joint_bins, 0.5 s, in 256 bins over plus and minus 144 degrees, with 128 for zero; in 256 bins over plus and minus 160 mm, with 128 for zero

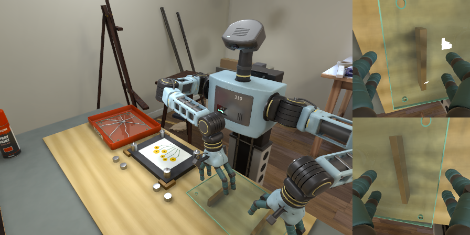R joints 101 -5 -95 79 -78 74 -2, 402 163 59, 1 20 -98, -8 -98 -20, 98, tips 18 -57 131, 19 57 131, -19 57 131, -19 -57 131. L joints 103 84 -98 106 -76 90 -72, 418 373 59, -2 -21 -98, -8 -97 21, 98, tips 19 57 131, 19 -57 131, -19 -57 131, -19 57 131. Torso joints 725. Base. Camera 871 495 613, -58 -67 -47, -75 66 -2

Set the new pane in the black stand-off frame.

128 125 128 124 128 128 127 224 128 128 128 128 128 128 128 128 128 128 128 128 128 127 128 130 128 127 130 224 128 128 128 128 128 128 128 128 128 128 128 128 128 128 128 128
